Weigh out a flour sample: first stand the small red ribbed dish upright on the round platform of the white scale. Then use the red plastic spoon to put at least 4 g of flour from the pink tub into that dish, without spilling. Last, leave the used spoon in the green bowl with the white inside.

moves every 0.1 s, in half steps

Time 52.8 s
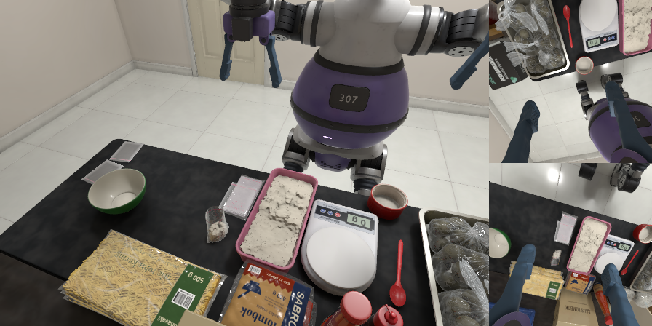C543 R501563383500600500594500465100e468522455 L602556352500600500406500535100e674514385

R500500500500500500460
R522516494494520499460
R555538487486552497460
R576552482481572492500
R580556478481578490500e515488490
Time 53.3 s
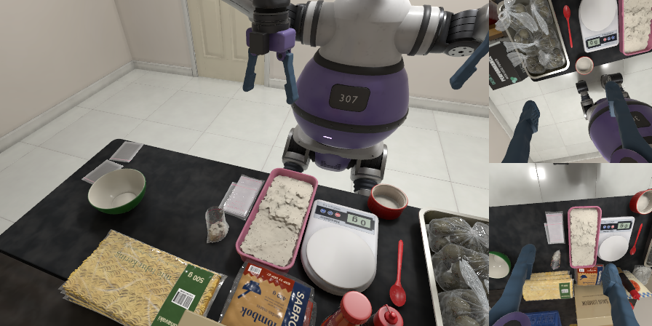C543 R513572380501599489572492431100e469522454 L602556352500600500406500535100e674514385

R580556478480578487500
R581556480479576484500
R581556480479576480460
R579556479478574477473e536484472
R580556478480574473500e545480467
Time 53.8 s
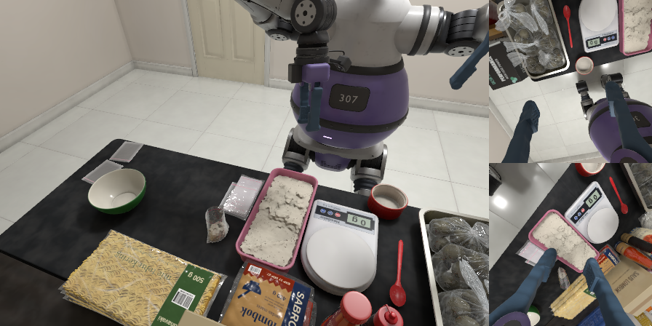C543 R535588375503595469505469405034e477518447 L602556352500600500406500535100e674514385

R582554479481574472500
R579554479480570469500
R577554480480568466500
R577554480482566463500
R578554481483564461500e541544441
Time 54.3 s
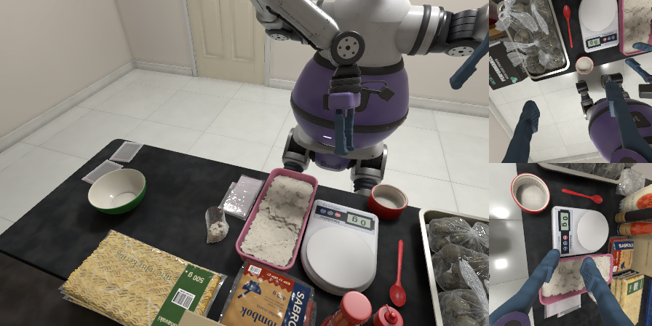C543 R557603369505587451437465431033e494515435 L603556352500600500406500535100e674513385

R577554480483564459500e524580431
R578554478483564456500e534580434
R580554478482562454500
R578558478482558454500
R560564482484546462500
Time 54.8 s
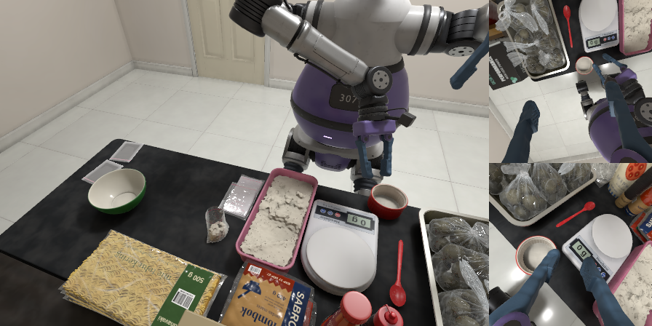C543 R578619364506577436402493483033e505536418 L603556352500600500406500535100e674513385

R534574491490526476500e532574470
R514564496496510491500
R503534499
hold
hold
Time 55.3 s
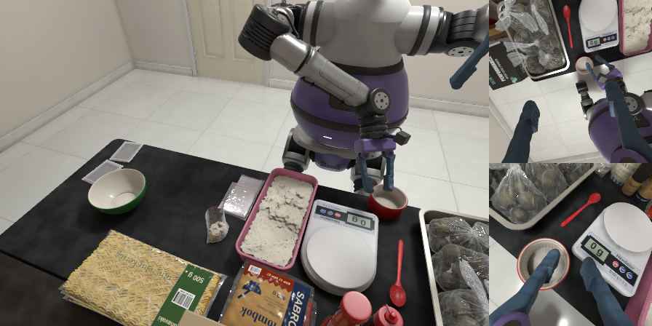C543 R581630364506574434400500491033e509548414 L602556352500600500406500535100e674514385

hold
R502522496
R503542495
R502546496
R500540500
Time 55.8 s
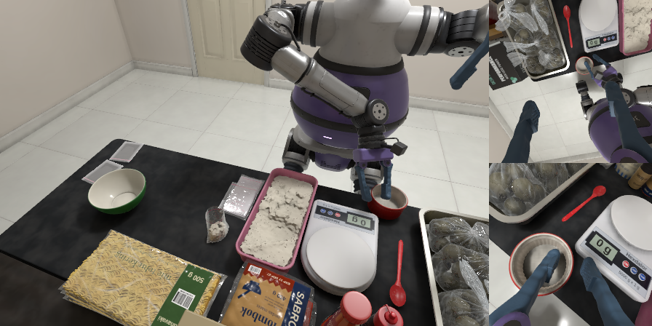C543 R581638363506575434400500490033e511554413 L602556352500600500406500535100e674514385

R500538500e509522496
R500536500
R500522500
hold
hold
R499500502500500500466
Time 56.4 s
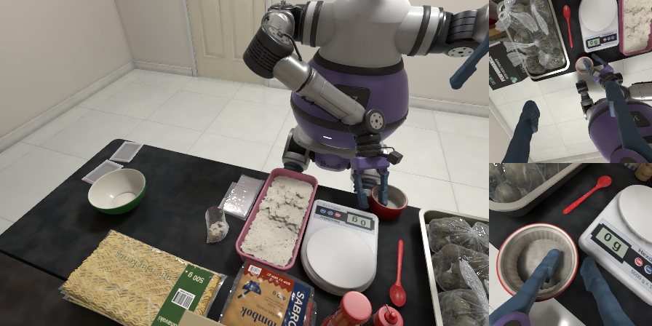C543 R581644363506574433400500490033e512558412 L602556352500600500406500535100e674514385

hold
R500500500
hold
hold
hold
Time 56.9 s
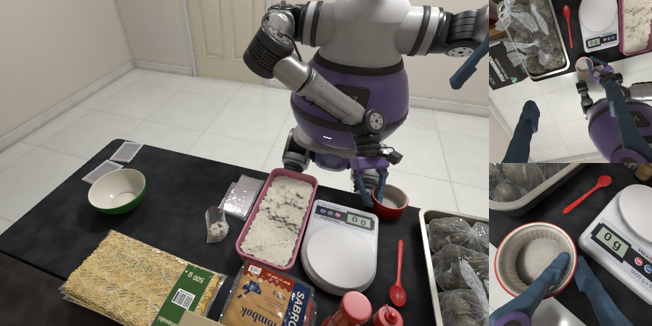C543 R581644363506574434400499490004e512558412 L602556352500600500406500535100e674514385

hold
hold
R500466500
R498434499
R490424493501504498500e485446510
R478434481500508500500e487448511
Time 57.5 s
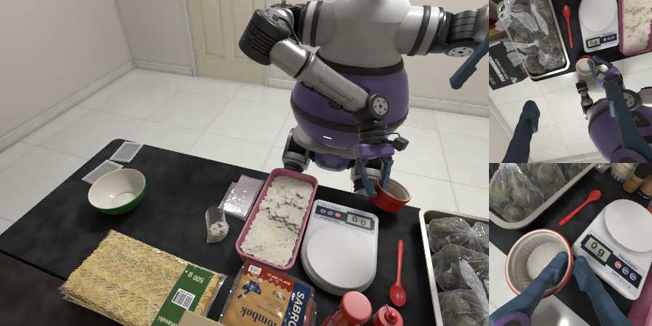C543 R580631362505575434400500492009e510551413 L602556352500600500406500535100e674514385

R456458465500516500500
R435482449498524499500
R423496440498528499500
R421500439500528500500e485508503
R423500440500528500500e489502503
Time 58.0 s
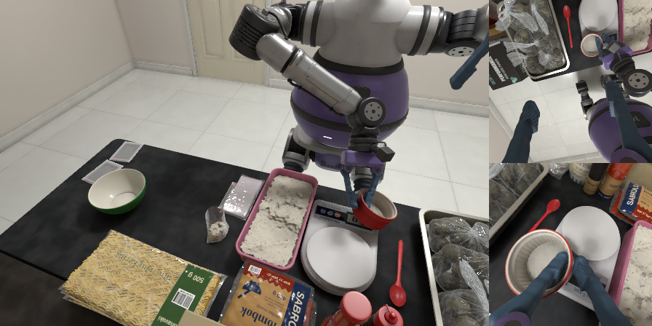C543 R561627347489574434401500516009e504548415 L602556352500600500406500535100e675514385

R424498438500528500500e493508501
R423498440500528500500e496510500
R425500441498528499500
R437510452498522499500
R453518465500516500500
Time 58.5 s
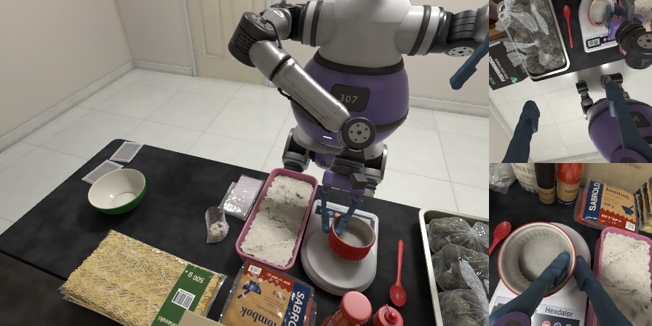C543 R542629331474575439408500539004e503552415 L602556352500600500406500535100e675514385

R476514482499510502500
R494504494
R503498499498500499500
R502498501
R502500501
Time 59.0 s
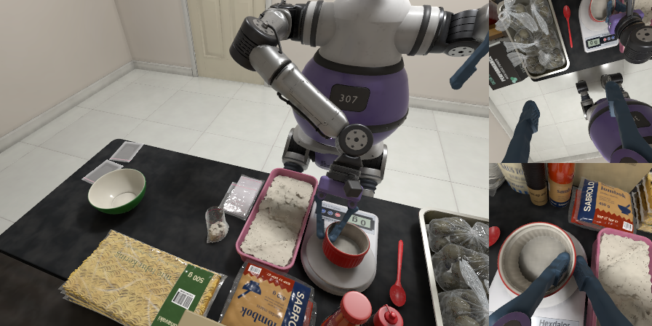C543 R540630330472574439409500542004e504555414 L602556352500600500406500535100e674514385

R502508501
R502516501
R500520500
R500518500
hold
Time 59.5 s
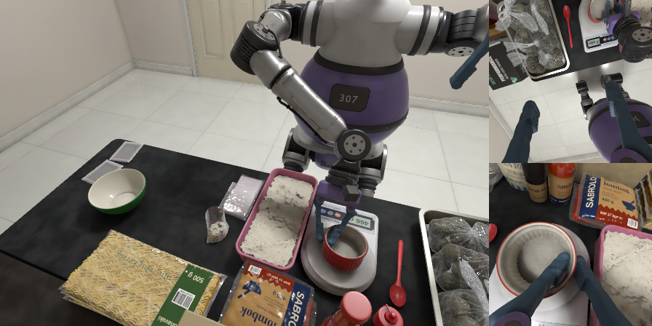C543 R540634330472574439409501542005e504557414 L602556352500600500406500535100e674514385

hold
hold
R500508500502500501520
hold
R501506503
